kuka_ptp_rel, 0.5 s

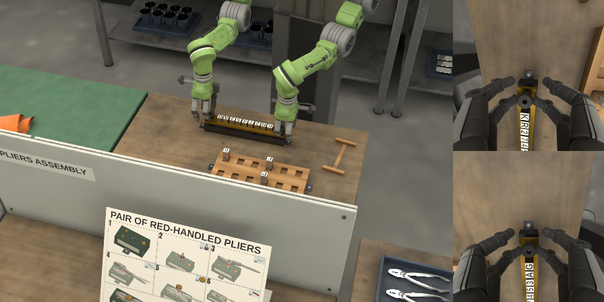R joints -7 -24 69 61 129 135 -54, 460 -153 67, 1 -1 -100, -98 -18 -1, 44, tips 18 -30 146, 18 30 147, -18 19 147, -18 -18 147. L joints -10 -28 73 60 125 145 -37, 416 129 64, -12 -3 -99, 98 18 -12, 44, tips 19 30 147, 18 -30 146, -18 -25 148, -18 14 144. Torso joints 746. Base. Camera 1672 606 1330, -61 -34 -71, -46 88 -3

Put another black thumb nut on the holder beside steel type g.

R: PTP_REL {A1 -0.14, A2 0.00, A3 0.06, A4 -0.18, A5 -0.45, A6 0.03, A7 -0.01}
R: GRIP(44.1)
L: PTP_REL {A1 0.00, A2 -0.30, A3 0.99, A4 -0.31, A5 -0.64, A6 0.82, A7 -0.62}
L: GRIP(44.5)
